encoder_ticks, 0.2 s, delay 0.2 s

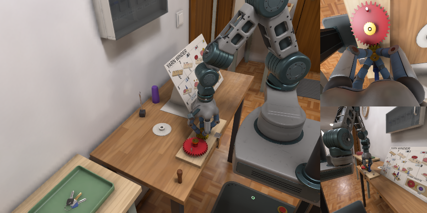R joints 78 -117 21 131 0 29 92, 322 23 826, 0 0 -100, 60 -80 0, 16, tips 0 -17 156, 21 0 158, 0 18 157, -15 0 156. Torso joints 577. Base. Camera 56 713 1500, 45 -66 -60, -85 -52 -7
2934,714,2281,3538,2050,2375,3099,16,0,-17,156,21,0,158,0,18,157,-15,0,156,577,0,0,2048

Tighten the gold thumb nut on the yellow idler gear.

2932,718,2280,3533,2050,2380,3103,23,0,-22,156,25,0,158,0,23,157,-19,0,156,577,0,0,2048
